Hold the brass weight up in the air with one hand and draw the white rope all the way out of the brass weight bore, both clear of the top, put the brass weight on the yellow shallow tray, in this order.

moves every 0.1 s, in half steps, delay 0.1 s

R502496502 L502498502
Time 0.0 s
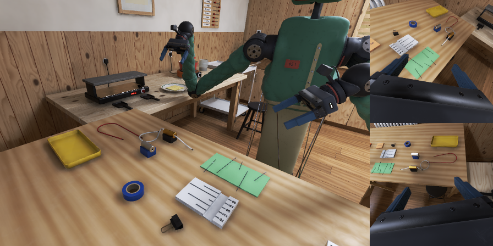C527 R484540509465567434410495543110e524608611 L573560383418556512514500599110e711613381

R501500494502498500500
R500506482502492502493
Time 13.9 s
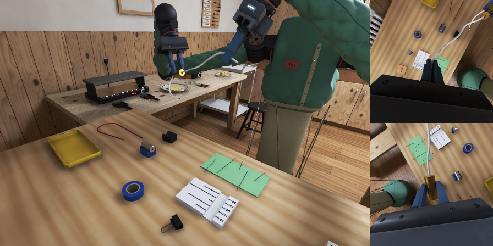C527 R495539433525587456413500450024e476561562 L527518373455589505540515590003e655541359

R489494524e502502516 L548454421504468499500e547442477
R493494521 L549452419504468499500
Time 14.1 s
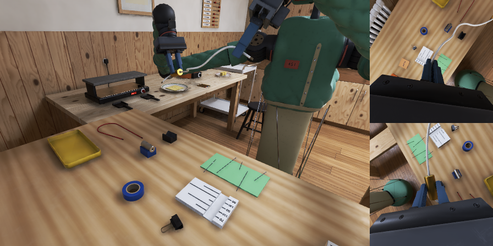C527 R494540436525587456413500450024e477560566 L531514365455590501530514594003e659536357

R495496519 L548458423504468499500
R494496515 L546456423504468499500
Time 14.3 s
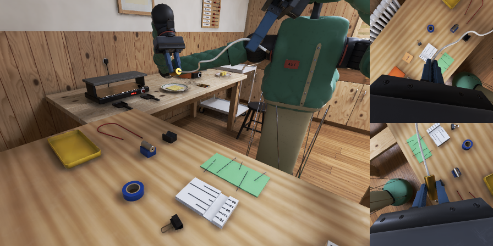C527 R493539438525587456413500450024e477559568 L535510359455589498522513597003e665531354

R494496515 L543460430504472499500
R497494510 L533470445504478499500
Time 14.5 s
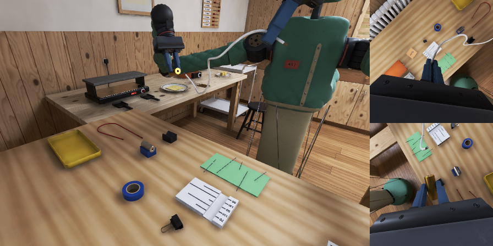C527 R492540440525587457413500450024e477558570 L541505349456590494508510599003e668528353

R499494508 L524478466502486500500e509474495
L512488484500492500500
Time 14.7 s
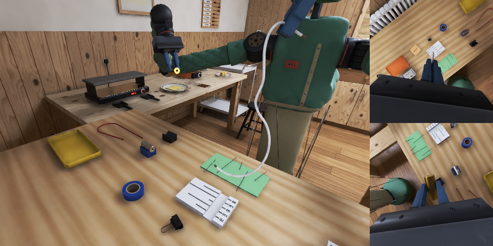C527 R491539441525587456413500450024e477558572 L544502342457590492499509600003e671525352

hold
L504498501
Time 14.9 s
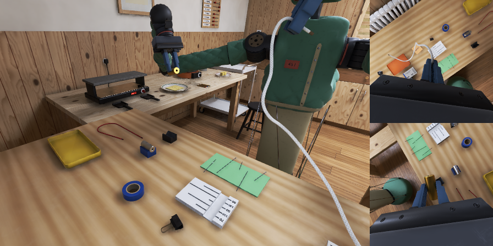C527 R491539441525587457413500450024e477557573 L545501340458590491496509600003e673522351

hold
hold
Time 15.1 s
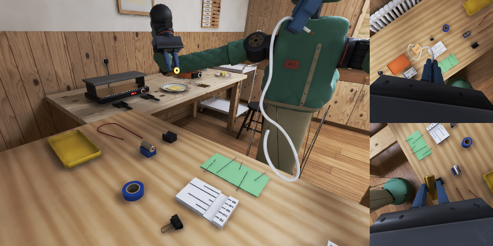C527 R491539441525587457413500450024e477557572 L545501340458590490496509600003e673522351

hold
hold
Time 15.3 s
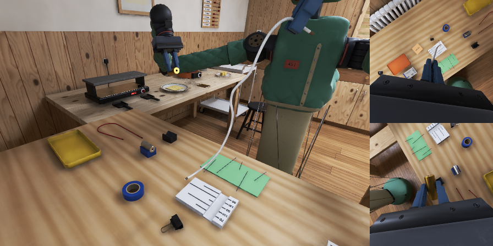C527 R491539441525587457413500450024e477557572 L545501340458590490496509600003e673523351

hold
hold
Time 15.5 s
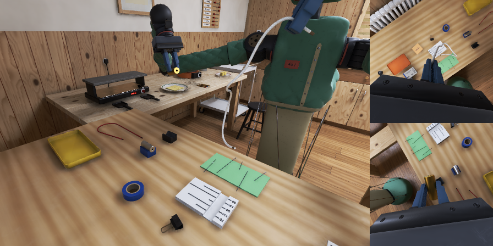C527 R491539441525587457413500450024e477557572 L545501340458590490496509600003e673523351

L504496501
hold
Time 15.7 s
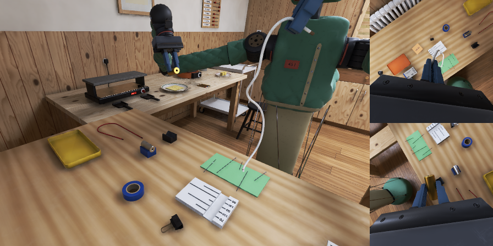C527 R491539441525587457413500450024e477557572 L545501340458590490496509600003e673523351

hold
hold
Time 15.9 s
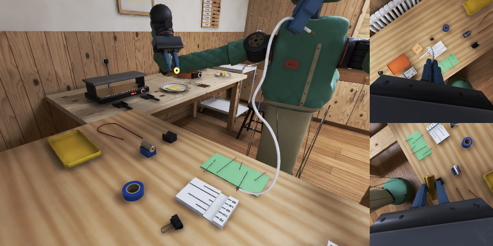C527 R491539441525587457413500450024e477557572 L545501340458590490496509600003e673522351

hold
hold
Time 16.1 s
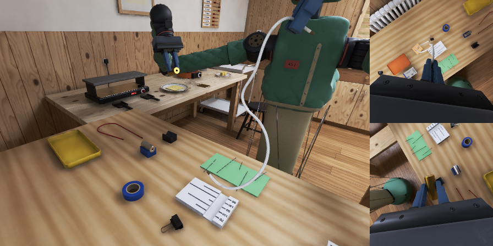C527 R491539441525587457413500450024e477557572 L545501340458590490496509600003e673522351

hold
hold
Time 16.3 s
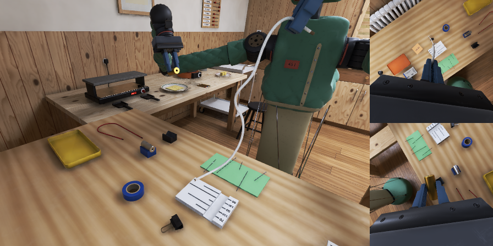C527 R491539441525587457413500450024e477557572 L545501340458590490496509600003e673522351

hold
hold
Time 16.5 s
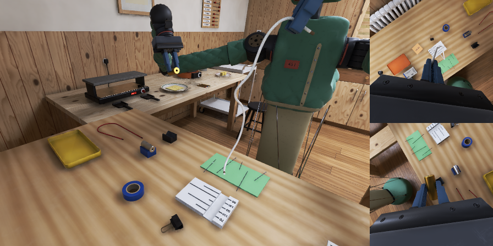C527 R491539441525587457413500450024e477557572 L545501340458590490496509600003e673522351

hold
hold
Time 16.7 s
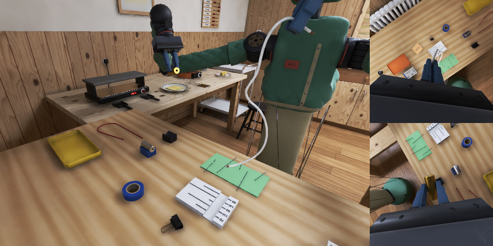C527 R491539441525587457413500450024e477557572 L545501340458590490496509600003e673522351

hold
hold
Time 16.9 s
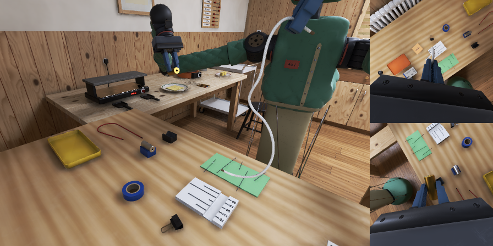C527 R491539441525587457413500450024e477557572 L545501340458590490496509600003e673522351

hold
hold
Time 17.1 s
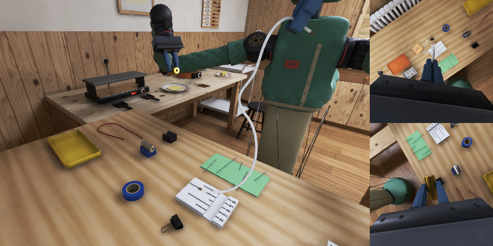C527 R491539441525587457413500450024e477557572 L545501340458590490496509600003e673522351

hold
hold
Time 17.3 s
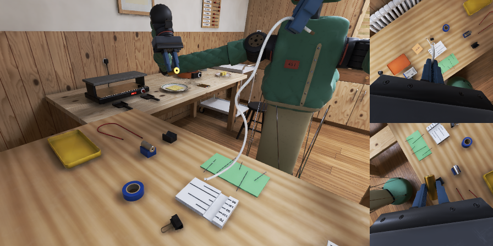C527 R491539441525587457413500450024e477557572 L545501340458590490496509600003e673522351

hold
hold
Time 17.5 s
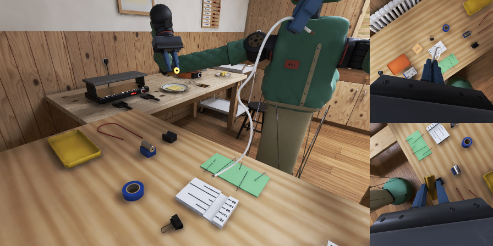C527 R491539441525587457413500450024e477557572 L545501340458590490496509600003e673522351

hold
hold
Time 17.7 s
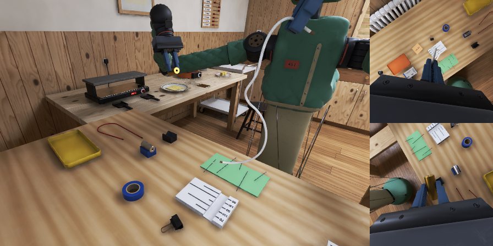C527 R491539441525587457413500450024e477557572 L545501340458590490496509600003e673522351

hold
hold
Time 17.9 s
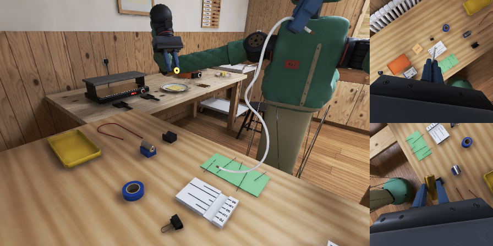C527 R491539441525587457413500450024e477557572 L545501340458590490496509600003e673522351

hold
hold
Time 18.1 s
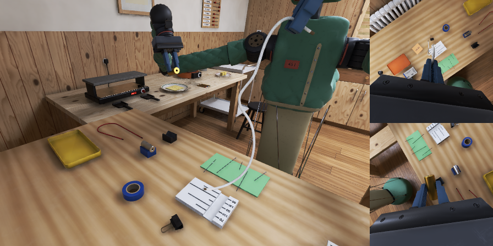C527 R491539441525587457413500450024e477557572 L545501340458590490496509600003e673522351

hold
hold
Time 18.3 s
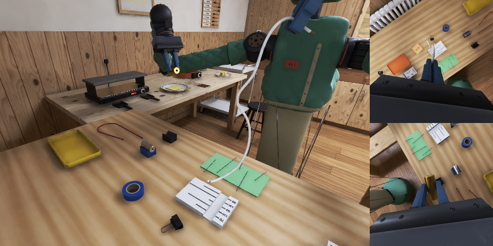C527 R491539441525587457413500450024e477557572 L545501340458590490496509600003e673522351

hold
hold
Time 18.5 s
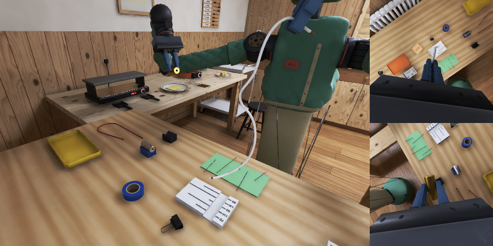C527 R491539441525587457413500450024e477557572 L545501340458590490496509600003e673522351

hold
hold
